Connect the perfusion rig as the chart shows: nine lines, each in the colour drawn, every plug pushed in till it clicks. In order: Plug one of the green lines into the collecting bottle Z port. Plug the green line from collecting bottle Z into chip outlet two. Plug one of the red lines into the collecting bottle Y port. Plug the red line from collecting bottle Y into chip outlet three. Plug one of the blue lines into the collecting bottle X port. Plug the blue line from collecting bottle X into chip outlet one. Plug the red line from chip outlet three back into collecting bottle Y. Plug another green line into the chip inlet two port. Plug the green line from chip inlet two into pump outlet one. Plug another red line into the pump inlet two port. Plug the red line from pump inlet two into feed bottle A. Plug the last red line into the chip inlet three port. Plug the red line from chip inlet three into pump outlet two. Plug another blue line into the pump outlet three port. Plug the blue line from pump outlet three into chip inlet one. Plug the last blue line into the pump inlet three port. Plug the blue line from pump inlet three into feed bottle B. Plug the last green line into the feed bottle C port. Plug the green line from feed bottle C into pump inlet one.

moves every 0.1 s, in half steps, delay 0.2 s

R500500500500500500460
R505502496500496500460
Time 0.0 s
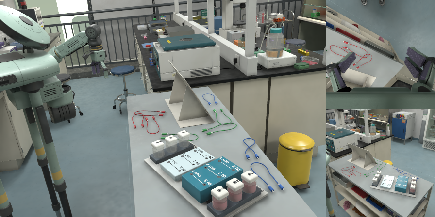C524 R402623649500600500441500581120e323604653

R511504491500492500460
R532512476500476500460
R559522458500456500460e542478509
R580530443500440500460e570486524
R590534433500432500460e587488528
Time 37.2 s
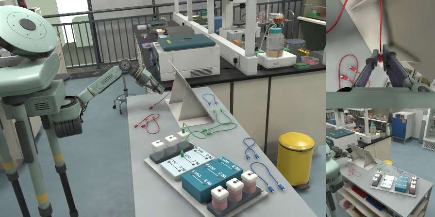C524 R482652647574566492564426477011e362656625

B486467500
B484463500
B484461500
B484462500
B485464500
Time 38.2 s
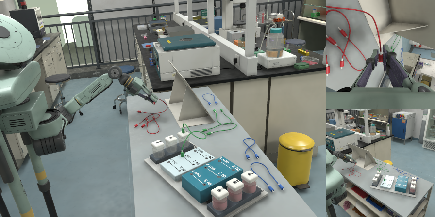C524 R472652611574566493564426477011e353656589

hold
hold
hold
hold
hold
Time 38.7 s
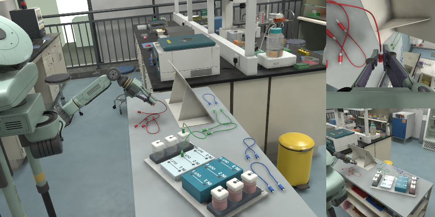C524 R472652610574566493564426477011e353656588

R502496499504504502500
R502486496511510501500
R504468489527524504500
R506454482539538506500
R507440478548548507500
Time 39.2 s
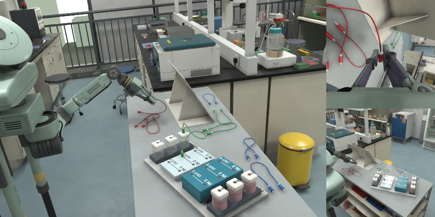C524 R473647608572569493561432459011e354652589

R509434477552554508500
R509432477553560510500
R509434477552560508500
R509434477551560507500
R510432475549562508500
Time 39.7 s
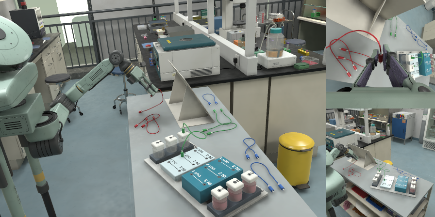C524 R475630602563578492529468410011e363636591

R510434475546564508500
R510436475543564508500
R509456474537558503500
R511484470527550498500
R513536466512532490500
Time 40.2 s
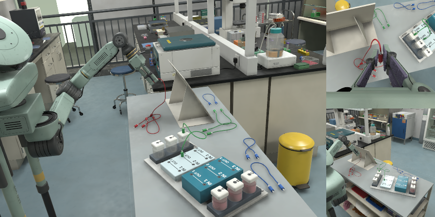C524 R477615595554584491475506403011e375620589

R513578457496516483500
R516594445487508479500
R521588429485504479500
R526566407486502480500
R530544390487502482500e507572496
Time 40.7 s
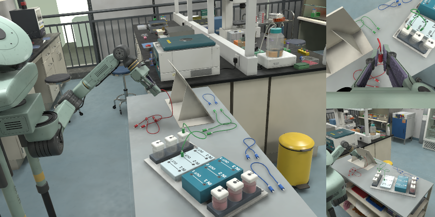C524 R482634580565574481464507407011e370641591

R534530379486504483500
R535526381487504485500
R535526378488502486500
R534526376490502485500
R530528390490502485500
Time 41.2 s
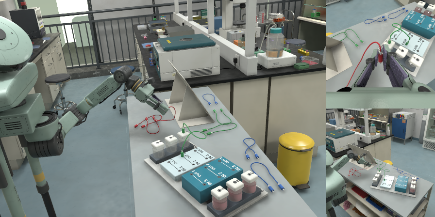C524 R491642548574561472463502407011e375655590

R526530407490502488500
R517530443494502492500
R508532472
R503524492
R502512499
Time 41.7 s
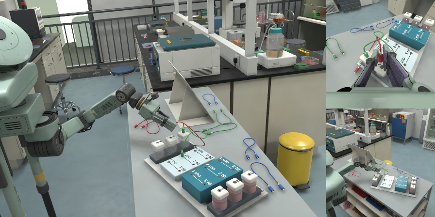C524 R496650531578554468462500407011e381664588

R500506500
hold
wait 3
R500496500
R498488501
R500470506498498501500
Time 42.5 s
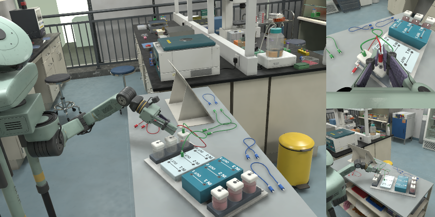C524 R496651531578554468462500407011e380665588

R499452514497492508500
R497438534493480519500
R495434556488468529500
R494428573486458536500
R492428580486450539500
